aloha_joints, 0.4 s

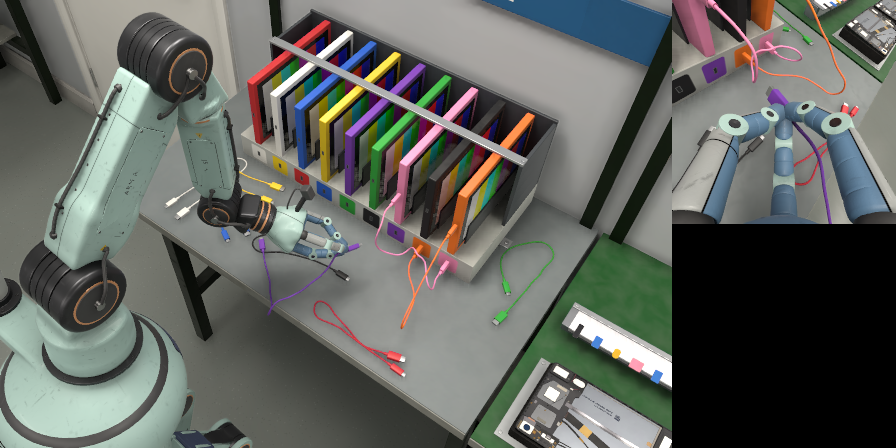R joints 3 30 142 54 -61 104, 391 -199 132, 48 -74 -48, -88 -44 -21, 0, tips 0 -6 147, 8 4 147, -7 4 148. Torso joints 281. Base. Camera -226 -678 1205, 48 38 -79, 61 -79 -1
[0.049, 0.531, 2.487, 0.939, -1.072, 1.820, 0.00, 0.000, -0.006, 0.147, 0.008, 0.004, 0.147, -0.007, 0.004, 0.148, 0.281, 0.000, 0.000, 0.000]

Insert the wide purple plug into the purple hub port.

[0.066, 0.752, 2.476, 0.747, -1.364, 1.792, 0.00, 0.000, 0.001, 0.143, -0.001, -0.001, 0.142, 0.003, -0.002, 0.142, 0.281, 0.000, 0.000, 0.000]
